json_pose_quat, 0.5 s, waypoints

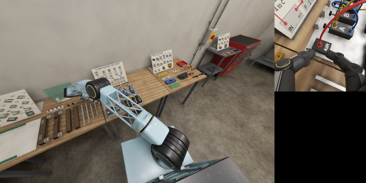R 814 437 996, 35 -60 -72, -87 -50 0, 24, tips 0 -24 176, 30 125 157, 0 23 178, -30 124 157. Base. Head -17 49. Camera 15 181 1835, 63 -20 -75, -30 -96 0
{"arm": {"position": [0.814, 0.437, 0.996], "rotation": [0.187, 0.803, -0.464, 0.325], "gripper": 0.024, "thumb": [0.000, -0.024, 0.176], "index": [0.030, 0.125, 0.157], "middle": [0.000, 0.023, 0.178], "ring": [-0.030, 0.124, 0.157]}, "base": [0.000, 0.000, 0.000], "head": [-0.301, 0.850]}

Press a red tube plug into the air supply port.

{"arm": {"position": [0.749, 0.499, 1.056], "rotation": [0.193, 0.776, -0.529, 0.282], "gripper": 0.032, "thumb": [0.000, -0.028, 0.176], "index": [0.030, 0.125, 0.156], "middle": [0.000, 0.026, 0.178], "ring": [-0.030, 0.123, 0.159]}, "base": [0.000, 0.000, -0.001], "head": [-0.298, 0.850]}
